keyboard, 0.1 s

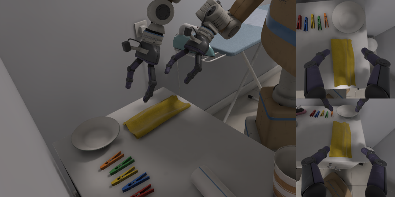R 46 406 714, -65 60 -47, -57 2 82, 84, tips 0 -51 146, 0 50 147. L -86 387 612, -40 87 -28, -56 1 83, 84, tips 0 51 146, 0 -50 146. Camera 1452, -8 56 82, 99 13 0

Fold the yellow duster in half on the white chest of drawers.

R> d1 r4 w4 L> d2 r6 w2
